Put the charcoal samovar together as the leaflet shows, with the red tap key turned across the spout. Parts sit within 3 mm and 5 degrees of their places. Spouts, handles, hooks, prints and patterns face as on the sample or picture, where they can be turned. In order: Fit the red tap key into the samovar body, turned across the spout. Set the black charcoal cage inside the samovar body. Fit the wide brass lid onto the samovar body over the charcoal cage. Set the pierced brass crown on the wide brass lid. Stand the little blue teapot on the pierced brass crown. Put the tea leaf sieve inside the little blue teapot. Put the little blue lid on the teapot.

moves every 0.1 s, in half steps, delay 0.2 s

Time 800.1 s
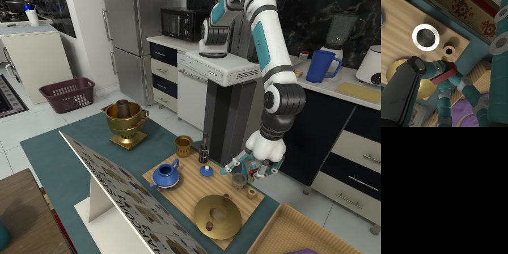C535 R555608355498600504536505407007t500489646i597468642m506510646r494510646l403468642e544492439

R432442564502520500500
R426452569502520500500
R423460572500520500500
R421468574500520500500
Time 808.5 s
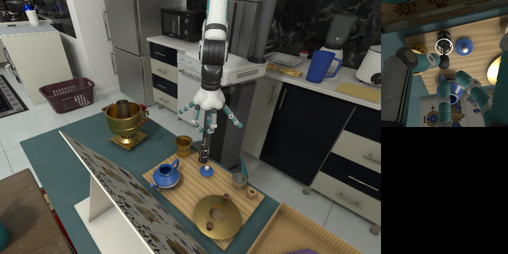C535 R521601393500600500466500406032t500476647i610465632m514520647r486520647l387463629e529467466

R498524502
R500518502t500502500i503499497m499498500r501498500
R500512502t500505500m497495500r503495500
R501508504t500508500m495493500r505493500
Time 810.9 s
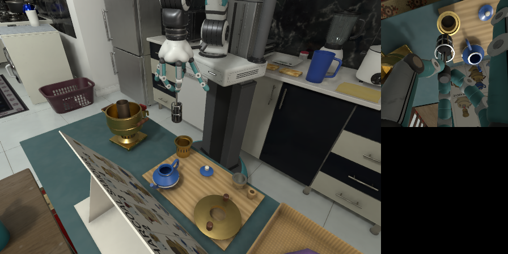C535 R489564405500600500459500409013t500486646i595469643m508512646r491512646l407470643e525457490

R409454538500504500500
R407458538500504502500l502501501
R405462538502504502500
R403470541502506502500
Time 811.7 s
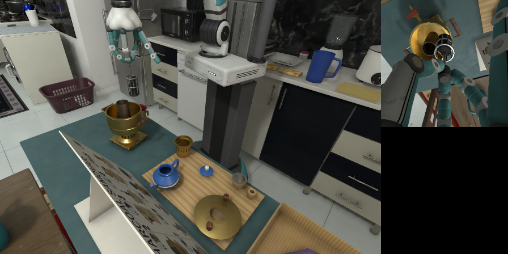C535 R448550421500600500453500412013t500486646i595469643m508512646r491512646l410471645e516458492

R464536516500504502500
R485532509
R497522505
R501510504
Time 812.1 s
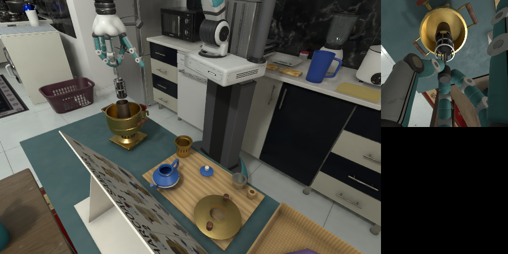C535 R439557425500600500450500413013t500486646i595469643m508512646r491512646l410471645e510460489

hold
hold
R500500502498498500500
R500506502
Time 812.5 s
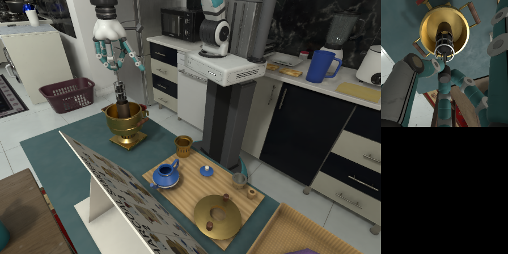C535 R439559425500600500450500413013t500486646i595469643m508512646r491512646l410471645e510460489

R501510504500498500500
R501514504500496500500
R501516504
R501520504
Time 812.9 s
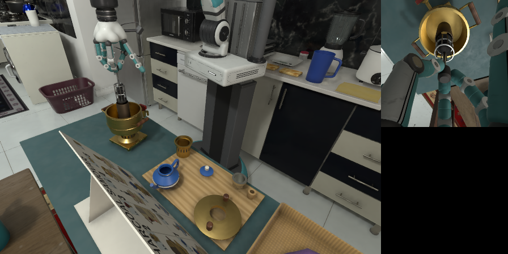C535 R439561425500600500452500412013t500486646i595469643m508512646r491512646l410471645e509461489

R501532504
R500548502
R500558502
R501562504r506490494l501500500
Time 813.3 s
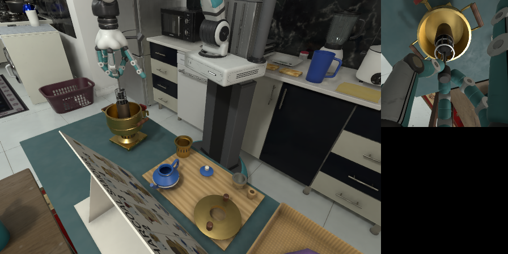C535 R439569425500600500453500412013t500486646i595469643m508512646r491512646l410471645e507462487

R501562504
R501558504
R501548504
R500534502
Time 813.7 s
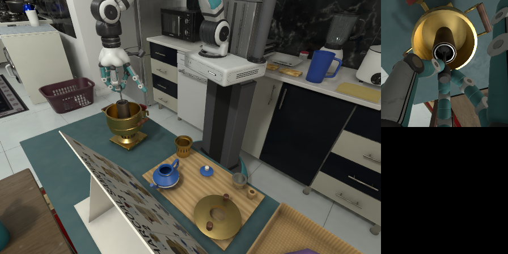C535 R439583425500600500453500412013t500486646i595469643m508512646r491512646l411471645e502465483

R500524502
R503518504
R501512504
R501508504
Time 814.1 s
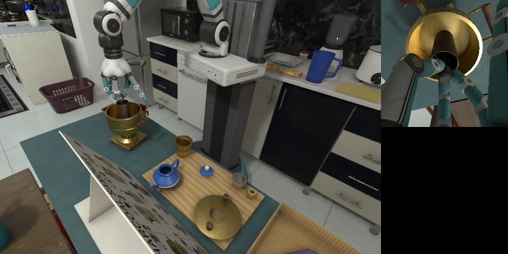C535 R439589425500600500453500412013t500486646i595469643m508512646r491512646l411471645e500467481

hold
hold
R500498502
hold
hold
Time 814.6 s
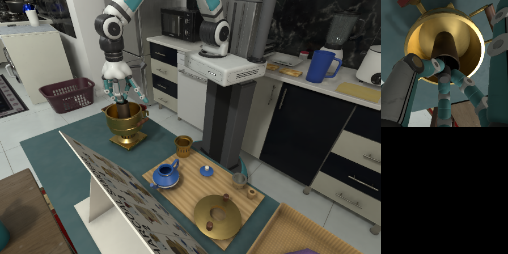C535 R439591425500600500453500412013t500486646i595469643m508512646r491512646l411471645e500467480

hold
Rt500507496i504499497m497496497r504494496
Rt500488504i501500499m508512505r492510504l501500500
Rt500458509i496501502m521529508r475535508l502501501
Rt500438505i497501501m537551504r466547505l503501501
Rt500441497i495502501m536549497r468544499
Rt500464493m525534493r480529495
Rt500481494m513518493r486519493
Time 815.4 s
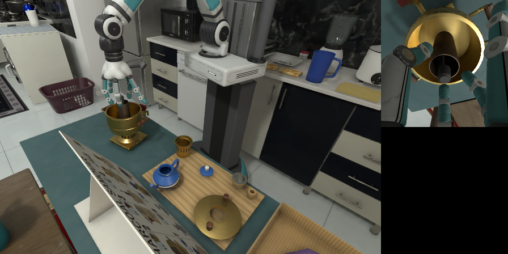C535 R439591425500600500453500412103t500438654i588472647m534547654r465547654l413472646e500467480

Rt500494498i500500499
Rt500497499
Rt500498500r498503499
R500496502t500504500i498500500m499498500r501499500l503501501
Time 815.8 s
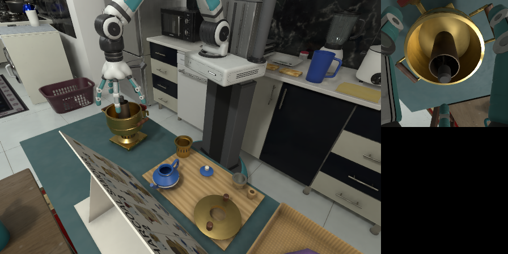C535 R439591425500600500453500412158t500411647i586473647m552572647r448571647l414472646e500467480

R502488502t500505500i495501500m498496500r503497500l505501500
R504476499t500504501i495501502m497495502r504495502l506502502
R514460489t500499500i500500499m500499500r500500499l501500500
R526450475t500499500i500500499m499499500r500499500l501500500
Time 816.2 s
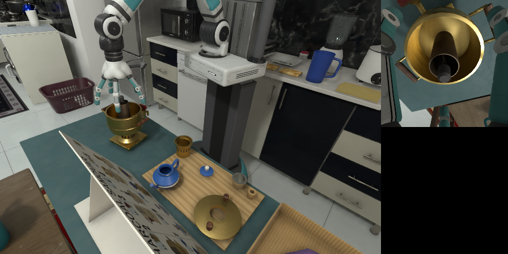C535 R439589425500600500453500412156t500415647i582473647m551569647r449570647l418473647e501466481

R547456456t500505501i492503502m495493502r505493502l508503502
R565468438t500500499i500500499m500500499r500500499l500500499
R573484427t500500499i498501500m499499500r501499500l501500500
R575498425500502500500i503499499m502504499r498503499l496499499
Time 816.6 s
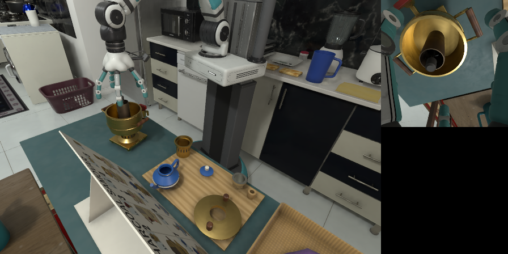C535 R447580417500600500453500412149t500416648i578475648m548566648r452566648l423475648e507464481

R575510427r499502499
R575514427
R575520429
R573524429
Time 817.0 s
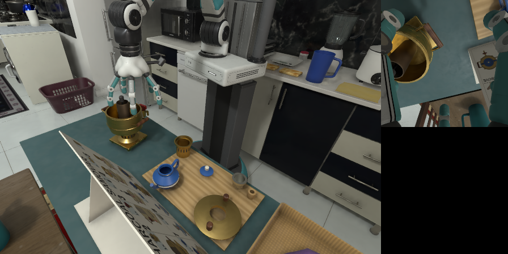C535 R463581400499600500452500412154t500415647i580474647m550569647r450568647l420474647e511466473

R571526429
R571528429
R573532429
R572534431
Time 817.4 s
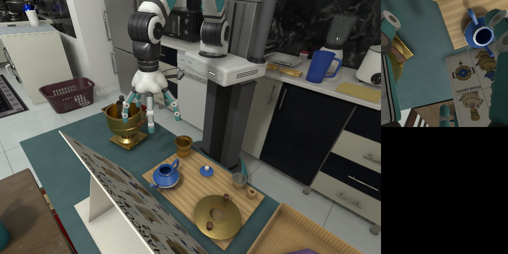C535 R479587384499600501452500412154t500415647i581474647m550569647r450569646l419474647e514472462

R570536432
R570538432498502498500
R570540432
R570540434
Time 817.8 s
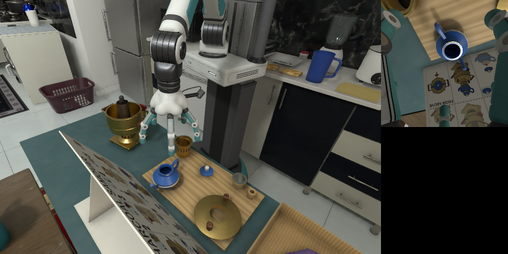C535 R494595368499600501452500412154t500415647i581474647m550569647r450569646l419474647e518480451

R570544434
R568546434
R566550434
R562552437
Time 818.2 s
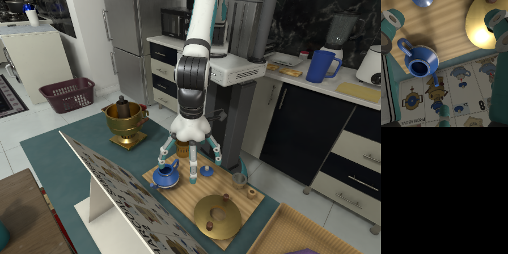C535 R509605352500600500451500413154t500415647i581474647m550569647r450569646l419474647e524493439

R559554443
R555552450
R540548463498502500500
R528542473
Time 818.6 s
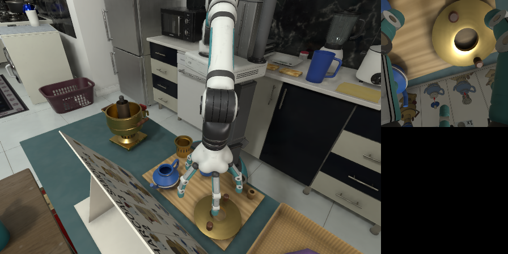C535 R523617339500600501451500413154t500415647i581474647m550569647r450569646l419474647e530510429

R516532487
R508520497
R502508500
hold
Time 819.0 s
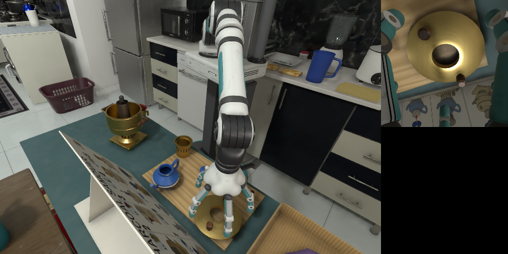C535 R528626333500600500450500413154t500415647i581474647m550569647r450569646l419474647e531520426

hold
hold
R499506504
R499518504
R501534504
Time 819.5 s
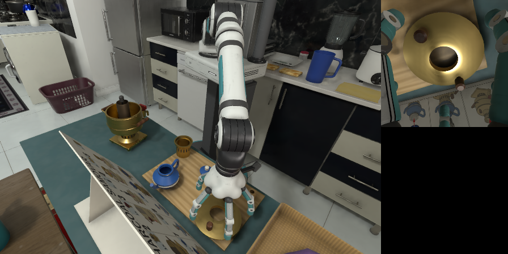C535 R528626333500600500450500413154t500415647i581474647m550569647r450569646l419474647e531520426

R501542504
R501538504
R500526502t500503500i499500500m500499500r501498500
R500516502t500506500i496501500m498496500r503495500l504501500
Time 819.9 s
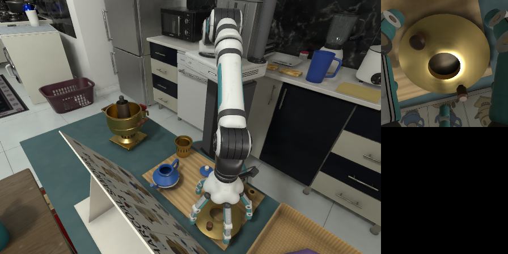C535 R528635333500600500450500413154t500415647i581474647m550569647r450569646l419474647e531526424

R501512504i493502500m496494500l507502500
Ri491503499m494492499r503496500l509503499
Rt500502500i497501499m498497499r503496500l503501499
R500498502i501500500m501501500r503496500l498499500
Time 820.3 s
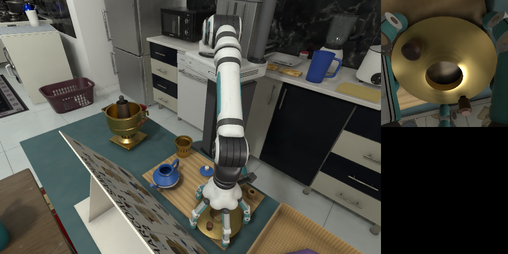C535 R528639333500600500450500413143t500421647i575475647m547564647r453564647l425475647e531528424

Rt500498500i498501500m499498500r501499500l502501500
Rt500505502i486505502m492489502r507491502l513504502
Rt500514502i476508501m485480501r513482502l524508501
R501496504t500520502i469510501m481475500r518475501l530510501
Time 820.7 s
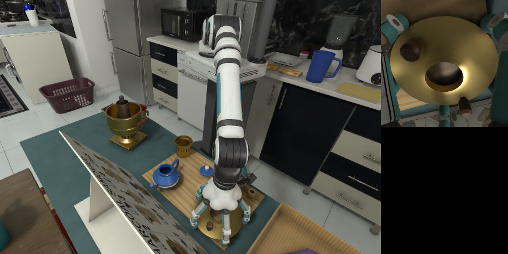C535 R528639333500600500450500413138t500421647i573476646m545561647r455561647l427476647e531529424

R501492504l530510501
R500482502i469510501
R499468504500504500500m483476500r517477500
R497454507500508500500i469509500
R489436516500516500500m483475500
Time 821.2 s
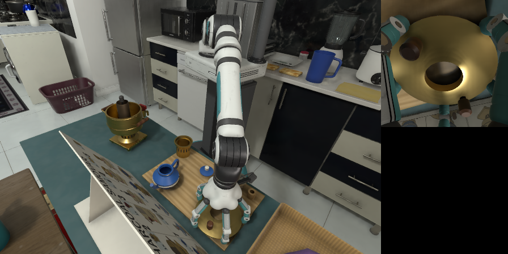C535 R528637333500600500450500413136t500422647i573477646m544561647r456560647l427476647e531526424

R478424526500522500500
R464420538500526500500
R454422550500530500500
R445426558500532500500
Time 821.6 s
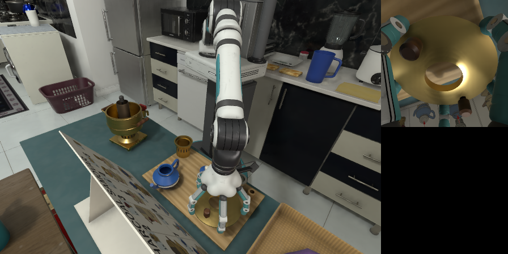C535 R525623337500600500439500421136t500422647i573477646m544560647r456560647l428476647e529511429

R442430563502532500500
R438436567502530500500
R438442567500530500500
R437446569500532500500
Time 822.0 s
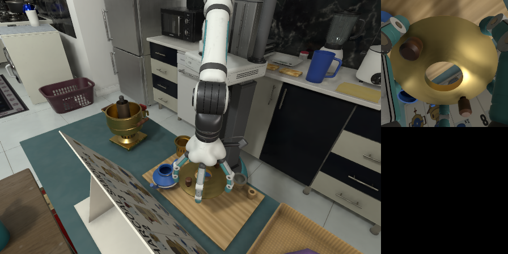C535 R512608349500600500422500438136t500422647i573477646m544560647r456560647l428476647e524493439

R435448570502532500500
R433452570502532500500
R433456572500530500500i469508500r518478500
R431458572500530502500
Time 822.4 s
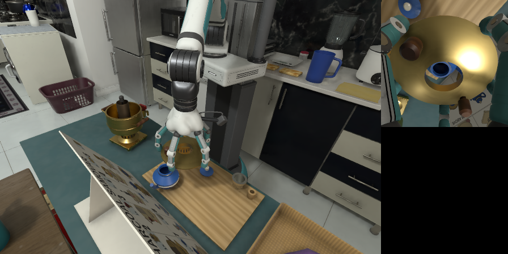C535 R498597364500600500409500458136t500422647i573477646m544560647r456560647l428476647e518480451

R431458572502532502500
R431462574502532500500
R429464575500530500500
R429468575500530500500
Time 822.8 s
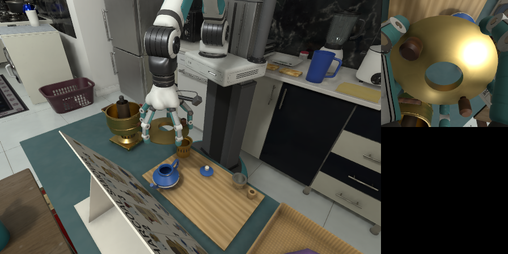C535 R483588379500600500402500481136t500422647i573476646m544560647r456560647l428477647e514472462

R430470577502532500500
R430474577502532502500
R428476577500530502500
R428480577500530500500
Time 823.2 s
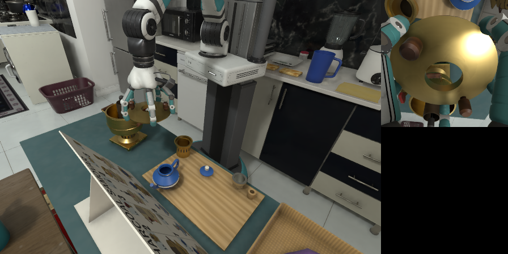C535 R467582395500600500400500504136t500422647i573476646m544560647r456560647l428477647e511466473

R428486577500532500500
R428494577502532502500r516477500l530509500
R429502575502530502500
R440518565500526500500
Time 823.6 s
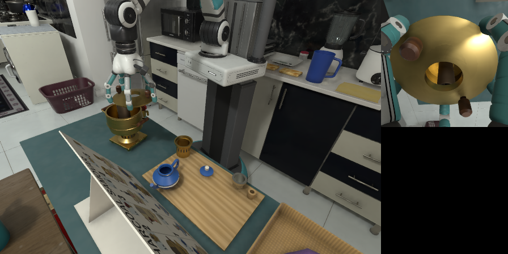C535 R451579412500600499404500528136t500422647i573476646m544560647r456560647l428477647e507464480

R454532550500522500500
R473540531500516502500
R490542514500510502500
R499532504
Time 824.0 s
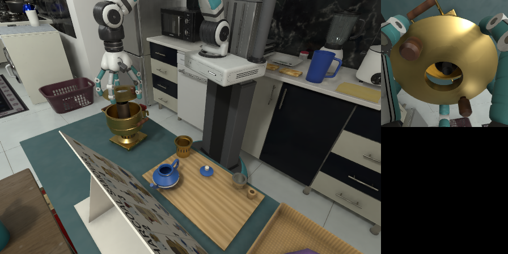C535 R439584424500600500411500545136t500422647i573476646m544560647r456560647l428476647e502466482

R501520504500502500500
R501508504
hold
hold
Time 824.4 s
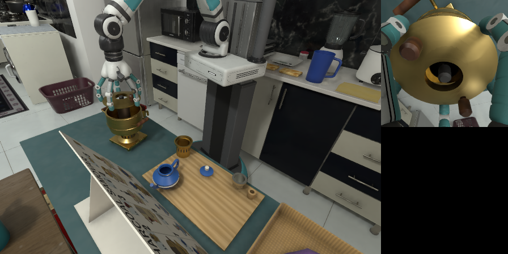C535 R439591425500600500413500548136t500422647i573476646m544560647r456560647l428476647e499467480

hold
R498502502
R499510504
R499514504
R499516504
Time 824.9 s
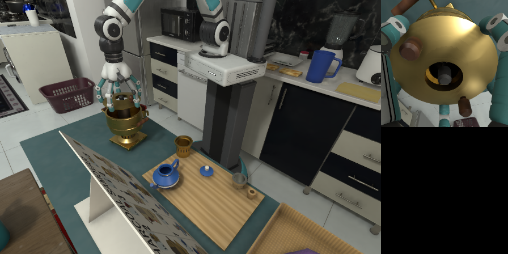C535 R438593425500600500413500548136t500422647i573476646m544560647r456560647l428476647e499468480

R500522502
R500526502
R501526504
R501522504
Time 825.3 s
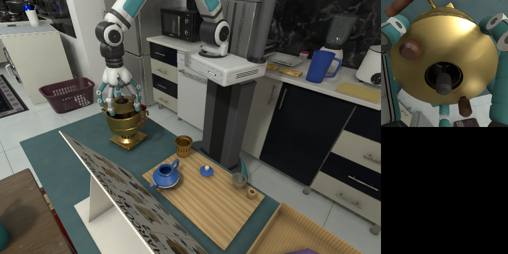C535 R438598425500600500413500548136t500422647i573476646m544560647r456560647l428476647e497470478

R500516502
R500510502
R500504502
Rt500518501i468508500m483475500l530508500
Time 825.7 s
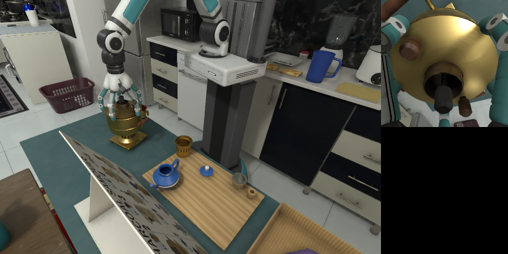C535 R438602425500600500413500548136t500422647i573476646m544560647r456560647l428476647e495471476

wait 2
R501498504500500500500t500509502i484504502m492488502r508489502l515504502
Rt500500501i500501500m500501500r500501500l500501500
Ri501500500l499500500
Rt500499500m500501500r500501500
Ri500500501l499500500
Rm501500500r499500500
Rt500496499i504499500m503504500r497504500l496499500
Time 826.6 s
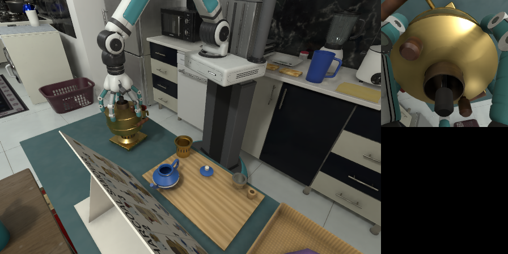C535 R438602425500600500413500548141t500420647i576476647m546562647r455562647l425476646e495472476

Rt500495499m504506500r496506500l496498500
Rt500497500i503499500m503504500r497504500l497499500
Rt500500501
Rt500501500
Rt500501500m499500500
R500496502t500499499i501499500m501501500r499502500l498499500
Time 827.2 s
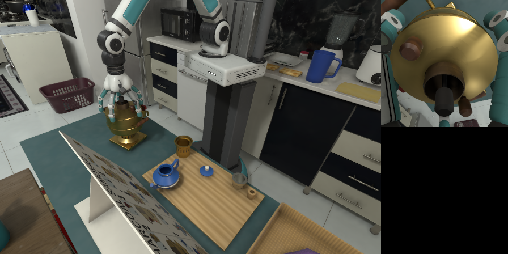C535 R438602425500600500413500548151t500417647i579474647m549567646r451567647l421474646e495472476

R500488502
R502476502m501501500
R502462502t500499500
R508448501t500505500i496502500m497497500r502497500l504502500
R518434497t500508500i493503500m495494500r505494500l508503500
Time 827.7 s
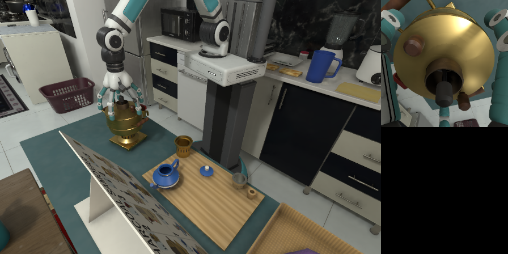C535 R438598425500600500412500548155t500415646i580473646m550569646r450569647l419473646e497470478

R537436490t500511500i490503500m494492500r506492500l510504500
R556446483t500509500i490503500m494491500r506491500l510503500
R569464478t500507500i490503500m494491500r506491500l510503500
R579482475t500505500i489504500m493491500r507491500l511503500
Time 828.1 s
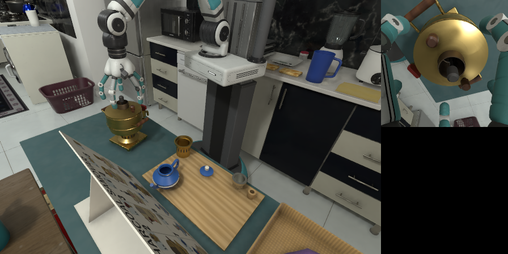C535 R446585422500600500413500548134t500426646i571477647m544560647r456561647l429477646e505464482

R583498474t500505500i489504500m493491500r507491500l511504500
R583510474t500506500i489504500m493491500r507491500l511504500
R581520474t500507500i489503500m493490500r507491500l511504500
R579528475t500508500i495502500m494492500r506491500l505502500
